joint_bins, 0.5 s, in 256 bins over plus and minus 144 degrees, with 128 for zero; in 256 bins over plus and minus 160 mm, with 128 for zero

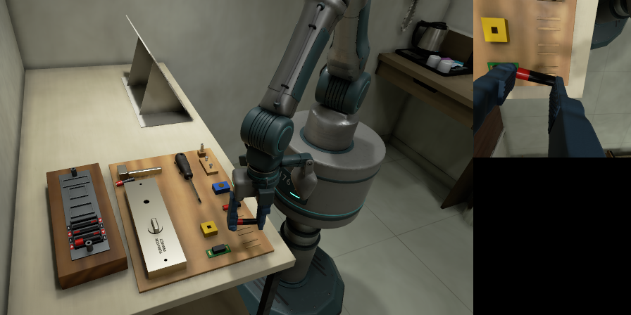R joints -16 26 119 4 39 -47, 454 137 86, -8 2 -100, -86 50 8, 49. Torso joints 164. Base. Camera 881 483 658, -56 -58 -59, -77 63 11

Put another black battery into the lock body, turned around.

134 131 118 126 133 156 110 128 128 128 128
